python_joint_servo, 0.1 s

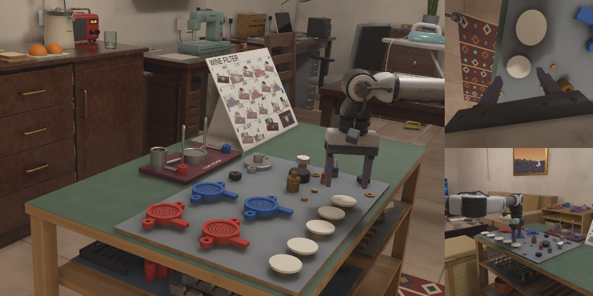R joints 49 87 -91 95 -94 89 -90, 776 -11 70, 0 -1 -100, 69 72 -1, 72. Torso joints 603. Base. Camera 151 978 497, 69 -66 -31, -67 -74 6
arm.servo_j([0.850, 1.511, -1.592, 1.662, -1.634, 1.562, -1.568])
arm.gripper.move(0.072)
torso.move(0.603)
base.move(0.000, 0.000, 0.000)

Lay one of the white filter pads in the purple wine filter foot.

arm.servo_j([0.849, 1.508, -1.596, 1.663, -1.639, 1.558, -1.567])
